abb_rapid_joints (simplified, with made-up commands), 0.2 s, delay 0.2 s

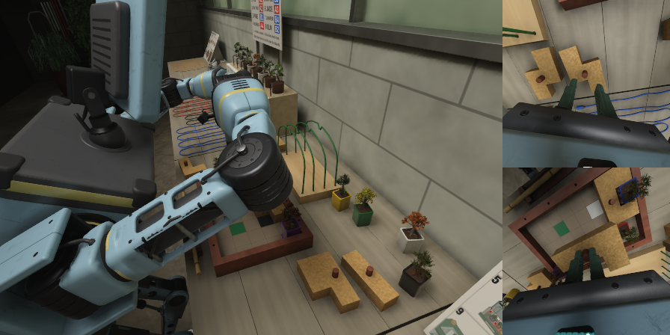R joints 142 7 -86 93 -69 95 -76, 423 42 200, 0 1 -100, 27 96 1, 13. L joints 133 58 -93 92 97 -96 99, 540 372 120, 1 -2 -100, -91 42 -1, 34. Torso joints 354. Base. Camera 293 -581 601, 21 80 -56, 95 -31 -8
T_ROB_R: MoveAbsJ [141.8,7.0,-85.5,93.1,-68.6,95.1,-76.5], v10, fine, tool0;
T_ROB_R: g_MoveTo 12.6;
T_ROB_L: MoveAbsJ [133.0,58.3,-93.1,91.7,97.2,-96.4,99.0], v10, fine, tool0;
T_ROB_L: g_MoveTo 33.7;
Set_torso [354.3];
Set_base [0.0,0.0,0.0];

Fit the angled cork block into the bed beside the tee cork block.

T_ROB_R: MoveAbsJ [138.0,7.3,-88.2,96.4,-72.6,91.6,-75.0], v150, fine, tool0;
T_ROB_R: g_MoveTo 0.0;
Set_base [-0.2,0.1,0.0];
